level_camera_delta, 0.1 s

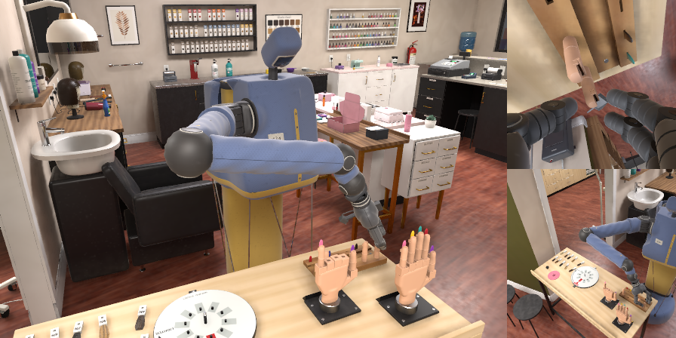R 401 670 1063, 46 86 21, 0 -24 97, 33, tips 0 -28 177, 15 27 178, -15 27 178. Base. Camera 767, -1 36 93, 100 2 0

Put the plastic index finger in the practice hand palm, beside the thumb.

R499522499500500499501t500500500i500500500m500500500 B500500500
